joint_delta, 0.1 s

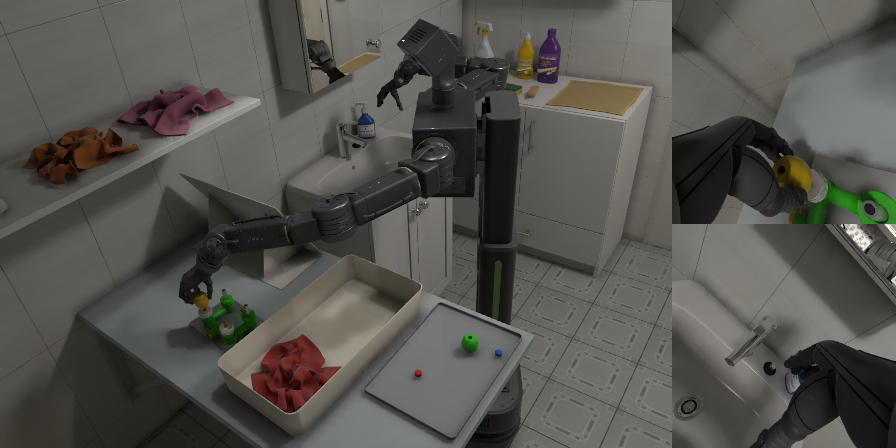R joints 92 131 -82 127 -100 64 -155, 273 -536 207, 0 0 -100, 90 -43 0, 81, tips 13 -10 103, 18 89 104, 3 90 105, -11 90 102, -24 88 86. L joints 88 50 -101 50 82 -45 24, 674 475 106, 0 0 -100, -95 -30 0, 32, tips 14 -16 105, 21 -61 105, 5 -61 105, -8 -36 47, -18 -35 43. Torso joints 744. Base. Camera 2 1476 1038, 22 -80 -55, -98 -19 -11

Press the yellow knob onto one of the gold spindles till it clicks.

R500499500500500500501500t500500500 L491497501495500508499485t502471491i498514497m500514495r500500500l500500500 B500500500
